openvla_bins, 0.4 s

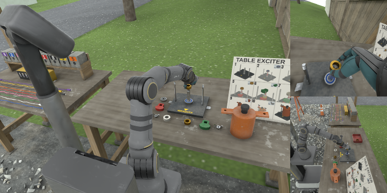R 238 -58 1100, -11 54 83, 86 -36 35, 17, tips 13 18 104, 13 58 105, 6 37 53. Base. Camera 1532, -13 -83 -54

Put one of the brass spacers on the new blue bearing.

133 158 147 128 128 128 5 128 128 128 128 128 128 128 128 128 128 128 128
